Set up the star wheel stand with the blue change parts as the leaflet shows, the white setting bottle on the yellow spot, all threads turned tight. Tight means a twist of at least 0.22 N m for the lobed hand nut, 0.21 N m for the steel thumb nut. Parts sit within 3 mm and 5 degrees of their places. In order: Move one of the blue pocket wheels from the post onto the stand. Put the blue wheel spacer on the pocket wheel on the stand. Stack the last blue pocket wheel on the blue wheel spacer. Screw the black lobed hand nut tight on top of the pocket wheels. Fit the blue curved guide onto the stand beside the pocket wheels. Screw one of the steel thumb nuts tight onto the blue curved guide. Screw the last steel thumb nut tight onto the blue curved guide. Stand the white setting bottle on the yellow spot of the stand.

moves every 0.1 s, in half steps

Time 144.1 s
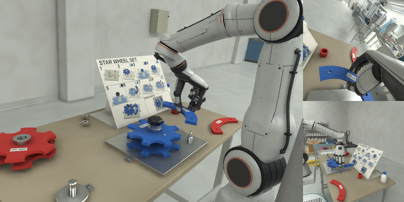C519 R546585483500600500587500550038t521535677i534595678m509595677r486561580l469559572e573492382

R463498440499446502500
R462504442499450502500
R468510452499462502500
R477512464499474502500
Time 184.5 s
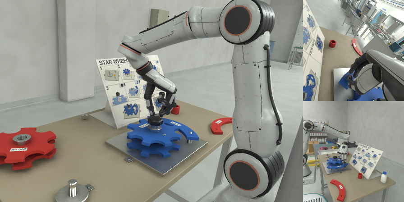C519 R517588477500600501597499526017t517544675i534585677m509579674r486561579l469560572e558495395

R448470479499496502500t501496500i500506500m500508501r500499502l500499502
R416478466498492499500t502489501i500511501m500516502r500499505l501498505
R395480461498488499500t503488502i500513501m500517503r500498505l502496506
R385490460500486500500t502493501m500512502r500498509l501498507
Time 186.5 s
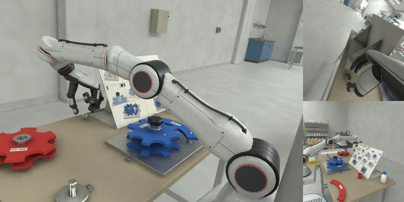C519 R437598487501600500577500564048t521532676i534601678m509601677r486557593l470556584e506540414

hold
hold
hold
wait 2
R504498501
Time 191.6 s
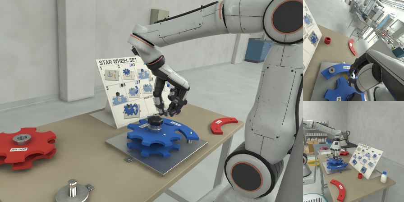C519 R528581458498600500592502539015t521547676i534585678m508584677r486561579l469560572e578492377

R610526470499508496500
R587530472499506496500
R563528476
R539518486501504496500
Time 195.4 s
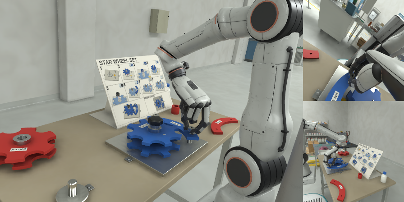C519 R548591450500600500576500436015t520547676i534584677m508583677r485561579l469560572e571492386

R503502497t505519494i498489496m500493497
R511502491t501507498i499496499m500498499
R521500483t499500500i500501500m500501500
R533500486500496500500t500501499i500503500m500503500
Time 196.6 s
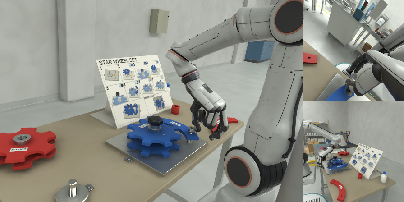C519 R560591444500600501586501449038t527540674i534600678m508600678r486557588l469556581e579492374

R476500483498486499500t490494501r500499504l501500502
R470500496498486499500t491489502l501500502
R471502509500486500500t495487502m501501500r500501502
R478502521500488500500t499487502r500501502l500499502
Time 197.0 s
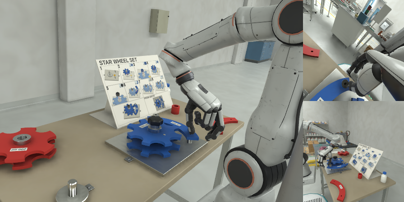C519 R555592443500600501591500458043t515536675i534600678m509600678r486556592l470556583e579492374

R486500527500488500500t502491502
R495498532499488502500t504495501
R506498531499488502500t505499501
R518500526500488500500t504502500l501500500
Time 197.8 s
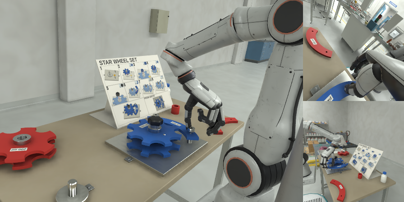C519 R558592452499600500597500475056t525523678i534600678m509601678r486557593l470555585e578492375

R520500479500488500500t497513498
R510500472500488500500t494510499
R500500469501488498500t490509499
R488500470498486499500
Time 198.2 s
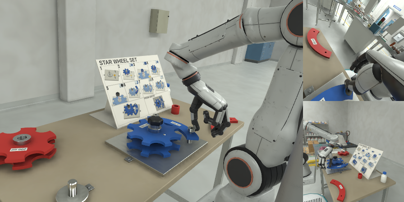C519 R561592448500600501598500483039t529541676i534600678m509601678r486557593l470555585e582493369

R477502479498486499500t487496500
R471502494500486500500t490491501
R470502504500486500500t494487501
R473502515500486500500t499486502
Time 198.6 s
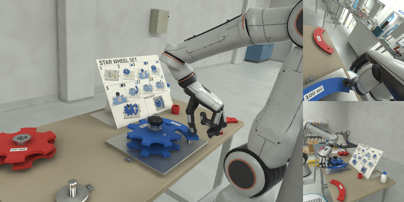C519 R556592446500600501600500493040t514539675i534600678m509601678r486557593l470555585e584493368

R480500526500488500500t503489501
R491498531499488502500t506492501
R502500532499488502500t507497501
R513500528500488500500t506501501
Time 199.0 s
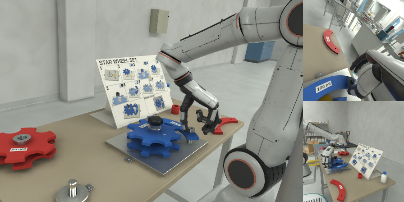C519 R554592452500600500600500502055t517524677i534600678m509601678r486557593l470555585e581492371

R521500522502488501500t506505500
R526498511502488501500t504507500
R529498502501488498500t503509499
R527500491501490498500t499511499
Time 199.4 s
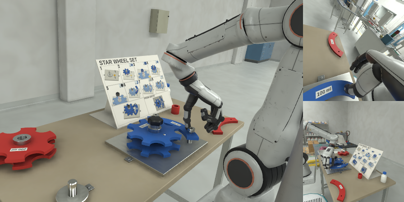C519 R558592455500600500599500512056t527523678i534600678m509601678r486557593l470555585e583493368

R522500481500488500500t495512499
R514500473502488501500t492509499
R505500468501488498500t489510499
R492500469498486499500t487505499
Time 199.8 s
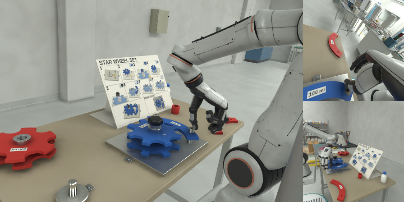C519 R561592452500600501598500519038t531542675i534600678m509601678r486557593l470555585e588494362

R478502475498484499500t485495500
R470504488498486499500t488489501
R467504499500486500500t491484502
R472502513500486500500t498483503
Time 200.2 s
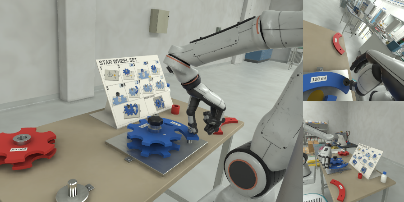C519 R556592449500600500596500529040t513539675i534600678m509601678r486557593l470555585e590495362

R478500521500488500500t502487502
R487498517499494502500t506492501
Rt507498501
R500500500t506501501
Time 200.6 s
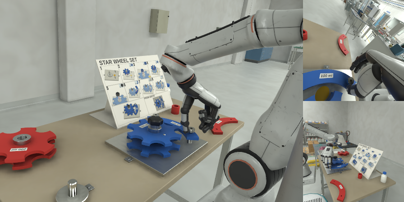C519 R553592452500600500594500534054t517525677i534600678m509601678r486557593l470555585e589494364

Rt505503500
Rt504504500
R501500511t503505500
R504500524t503506500
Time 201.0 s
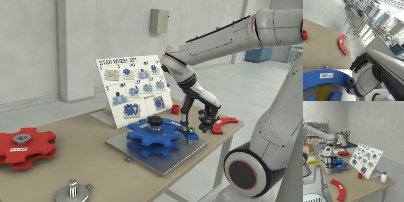C519 R553592453499600500594500534054t521526677i534600678m509601678r486557593l470555585e588494364

R512500526t502507499
R521500522t501508499
R528500512t500509499
R531500500t498510498
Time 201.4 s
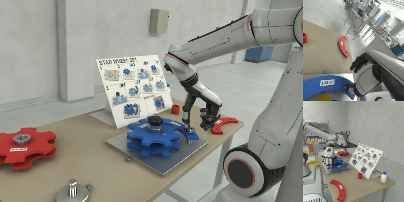C519 R556592458499600500594501534051t526528677i534600678m509601678r486557593l470555585e586494365

R528500487t496509498
R525500478t493506499
R514500471t490501500
R503502468t490497500
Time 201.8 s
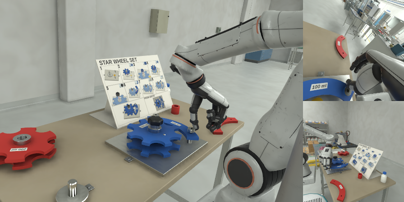C519 R561592455499600500594501533038t525541675i534600678m509601678r486557593l470555585e589495360

R490502470t491493501
R480502476t494489502
R473502486t497487502
R469502498t501487502
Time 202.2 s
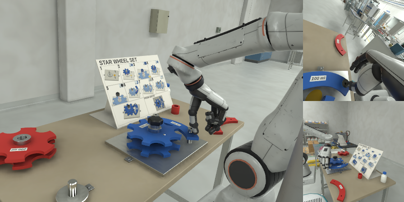C519 R558592450500600501594500534043t515536676i534600678m509601678r486557593l470555585e592495359

R472502511t504490501
R476502520t506493501
R486500529t507498501
R495500532t505501500
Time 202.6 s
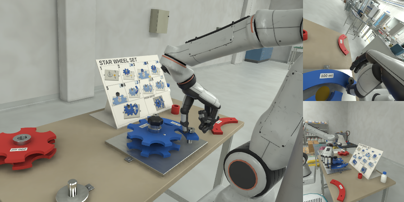C519 R553592453500600500594500534054t519525677i534600678m509601678r486557593l470555585e588494365

R509500527t504503500
R521500522t502504500
R530498512t501505500
R535498501t499505500
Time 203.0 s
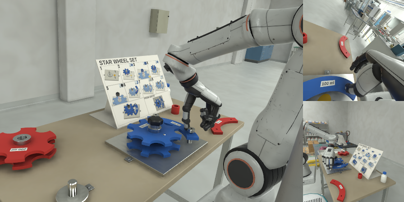C519 R556592458499600499594501534053t525526677i534600678m509601678r486557593l470555585e586493365

R533500486t497506499
R526502474t495505499
R514502464t492503499
R503502459t490499500
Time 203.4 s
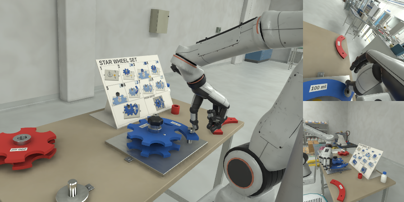C519 R562592455499600500594501533040t527539676i534600678m509601678r486557593l470555585e589495359

R487502463t490494500
R474502472t493491501
R467502485t497489501
R465502499t501491501
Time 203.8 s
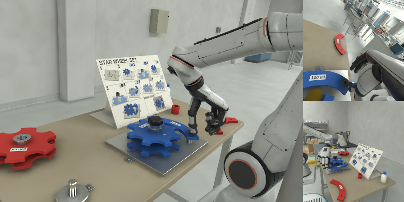C519 R558592449500600501594500534047t516532676i534600678m509601678r486557593l470555585e593496359

R470502512t503496501
R475500522t505500501
R486500529t504503500
R499500533
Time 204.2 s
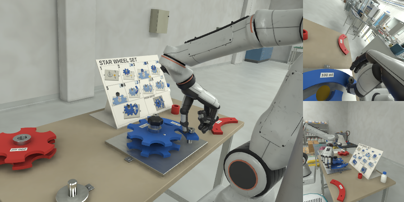C519 R552592453500600500594500534051t520528677i534600678m509601678r486557593l470555585e588494365

R514500531t502504500
R525500523t502505500
R532498513t502507499
R535498501t500508499
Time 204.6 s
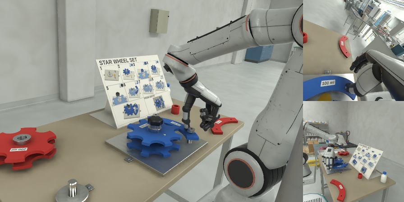C519 R556593458499600499594501534051t524528677i534600678m509601678r486557593l470555585e586493365

R535498487t498507499
R528500474t495505499
R516500465
R502502461t493497500
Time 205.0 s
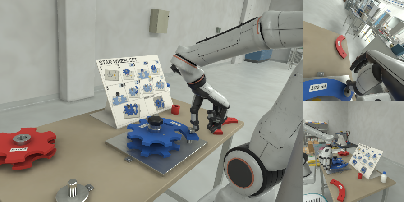C519 R562592455499600500594501534040t524539675i534600678m509601678r486557593l470555585e590495359

R487502465t494494501
R476502473t495491501
R469502485t498489502
R463502498t501489502
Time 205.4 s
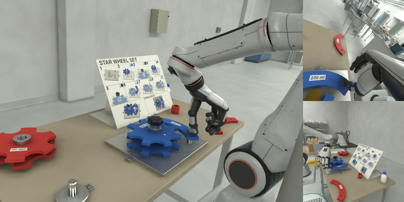C519 R558592449500600501594500534045t516535676i534600678m509601678r486557593l470555585e593496359

R468500512t503492501
R476500520t504496500
R486500515t503499500
Rt502503500
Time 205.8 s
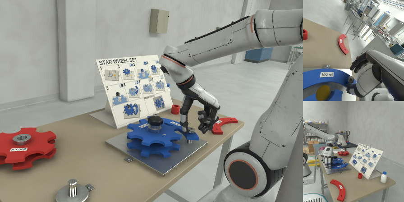C519 R552593452500600500594500534052t520527677i534600678m509601678r486557593l470555585e588494365

Rt501505500
Rt501505500
R501500502
R502500515t500504499
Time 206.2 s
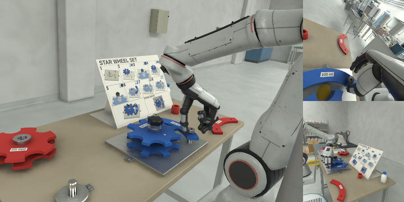C519 R552593452500600500594500534050t521529677i534600678m509601678r486557593l470555585e588494364

R505500528t501505499
R514500533
R524500527t501506499
R534498513t500507499
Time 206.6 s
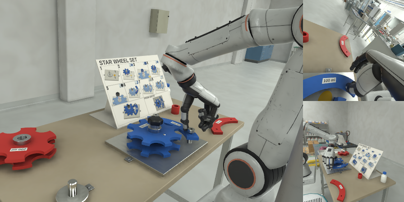C519 R554593458499600499594501534050t523529677i534600678m509601678r486557593l470555585e585493366

R537498502t499508499
R535498487t497507499
R528500474t494505499
R516500465t491504499
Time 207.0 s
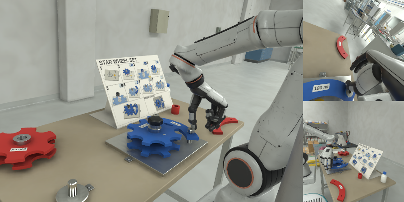C519 R561592456499600500594501533041t526538676i534600678m509601678r486557593l470555585e588494361

R502502461t492498500
R488502468t496496501
R478502475t497493502
R468500487t500494501
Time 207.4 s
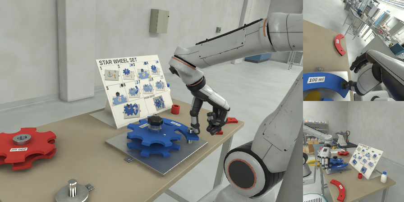C519 R560592449499600501594500534041t517538676i534600678m509601678r486557593l470555585e593496358

R465500499t502493501
R470500512t503495501
R475500524t504496501
R487500532t504499500
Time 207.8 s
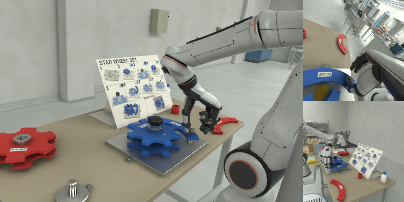C519 R553592451500600500594500534050t517529677i534600678m509601678r486557593l470555585e589494364

R499500535t505501500
R514500533t504503500
R524500525t503505499
R532498513t501505499
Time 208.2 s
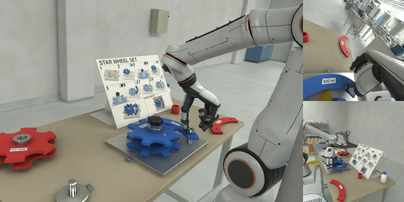C519 R555593458499600499594501534051t524528677i534600678m509601678r486557593l470555585e585493366

R535498499t499506499
R531498486t498504500
R526500474t495503500
R516500465t491502500
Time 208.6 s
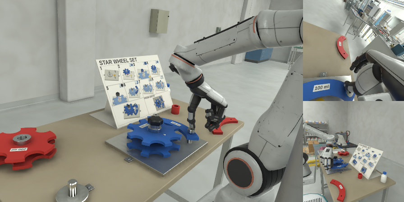C519 R561592457499600500594501533048t533531677i534600678m509601678r486557593l470555585e588494361

R507502458t488503499
R493502459t485501500
R479502463t483494500
R466504480t485489501
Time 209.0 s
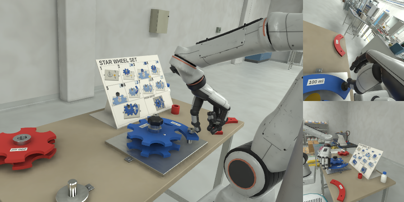C519 R560592450499600501594500533033t524547674i534600678m509601678r486557593l470555585e592496358

R460504493t487483502
R466502511t496487501
R474500520t505497501
R486500515t508502501
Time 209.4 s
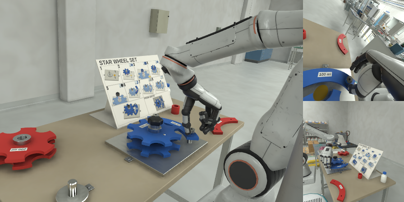C519 R553592451500600500594500534050t514529676i534600678m509601678r486557593l470555585e589494364

R496500505t507503501
Rt505503500
Rt504503500
R500500500i500497500m500498500
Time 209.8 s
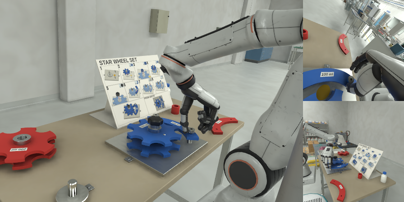C519 R552593452500600500594500534049t521530677i534600678m509601678r486557593l470555585e589494364

R489502495t501503499i500491500m500492500
R477504492i500487500m500488500
R483502493i500487500m500488500
R494500498t500499500i499494500m500488500
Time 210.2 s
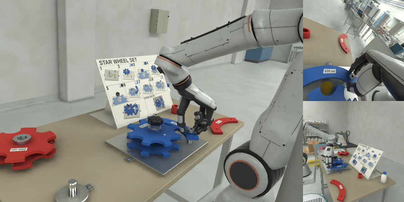C519 R549593450500600500594500534034t522533676i534587678m509589678r486557593l470555585e588494366

Rm500495500
Rt500501500i500498499m499500499
Rt500508499i500494498m499497498r500500499l500500498
R500500500500504500500t501518497i499490497m499492497r500500496l500500496
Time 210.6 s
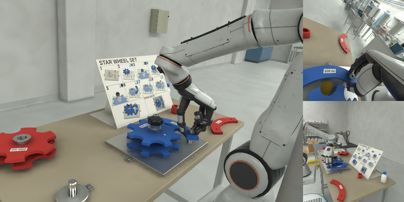C519 R549593450500600500594500534029t522535676i534584678m509586678r486557593l470555584e588494366

R500500500500526500500t502525494i497486496m499488495r500500496l501500496
R498500499500550500500t502520494i497487496m500489495r500500496l501501496
R499500498500570500500t502521494i497484495m500487495r500500496l501501496
R501500496498582501500t504520494m500487495r500501496
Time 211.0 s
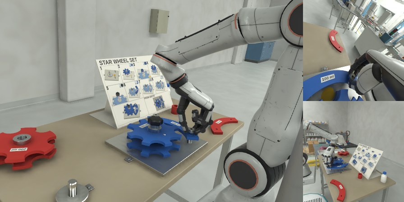C519 R549593451500600501600500502016t518544674i534581678m509583677r486557588l470556579e580492373

R499502496498588501500t506520494m499486494r500501496l500501497
R498502493498590501500t508521494m499486494r499501496l500501497
R498502493498590501500t510521494r499501496l500501497
R496502491498584501500
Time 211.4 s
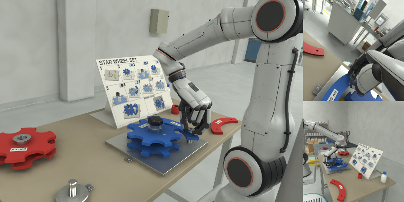C519 R549593451500600501580500441014t514544674i535578677m509583678r486558582l470558575e572492385

R496502493498554501500t514521494i496489496r500502498l500501498
hold
Rt519522494m499484493r500502498l500501499
hold
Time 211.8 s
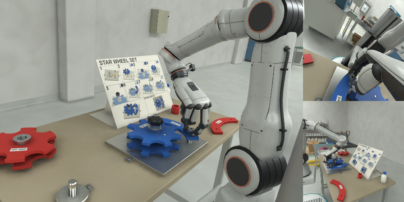C519 R549593450500600500565500424015t516544675i534580678m509581677r486560580l469559573e570493388

R499502498500506500500i497485494m499488494r499502499
R500502500500516500500
R502502501499528502500t514523492i496483493m499492496
R502502501499540502500
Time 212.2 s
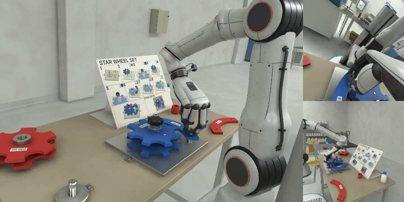C519 R548593449500600500557500418014t517544675i535580678m509577675r485561580l469559573e570493389

R502502501499544502500t516523492m499494497
R502502499499530502500
Rt519524493
Rt509524493
